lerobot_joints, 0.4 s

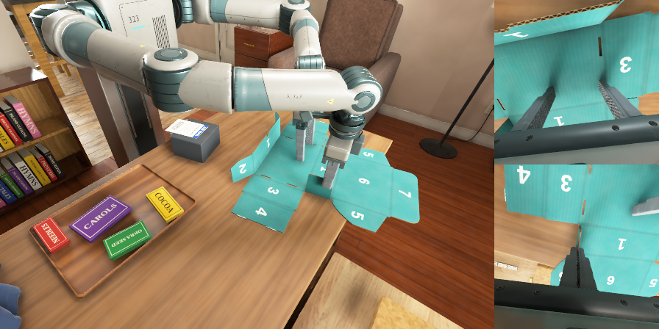R joints 88 12 -87 43 91 -87 27, 802 -130 64, 0 9 -100, -6 99 9, 2. L joints 90 16 -101 82 84 -77 69, 689 41 16, 13 0 -99, -3 100 0, 90. Torso joints 566. Base. Camera 839 -641 522, -36 67 -66, 87 49 2
{"right_j1.pos": 87.7, "right_j2.pos": 12.1, "right_j3.pos": -87.3, "right_j4.pos": 43.2, "right_j5.pos": 91.0, "right_j6.pos": -87.3, "right_j7.pos": 27.2, "right_grip.pos": 2, "left_j1.pos": 89.8, "left_j2.pos": 16.2, "left_j3.pos": -100.5, "left_j4.pos": 82.3, "left_j5.pos": 84.2, "left_j6.pos": -76.8, "left_j7.pos": 69.3, "left_grip.pos": 70, "t1.pos": 566.2, "forward.pos": 0.0, "left.pos": 0.0, "turn_left.pos": 0.0}

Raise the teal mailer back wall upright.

{"right_j1.pos": 89.1, "right_j2.pos": 19.6, "right_j3.pos": -89.1, "right_j4.pos": 60.8, "right_j5.pos": 88.8, "right_j6.pos": -82.1, "right_j7.pos": 37.7, "right_grip.pos": 3, "left_j1.pos": 89.3, "left_j2.pos": 16.1, "left_j3.pos": -101.5, "left_j4.pos": 82.1, "left_j5.pos": 83.3, "left_j6.pos": -75.6, "left_j7.pos": 69.8, "left_grip.pos": 70, "t1.pos": 560.9, "forward.pos": 0.0, "left.pos": 0.1, "turn_left.pos": 0.0}
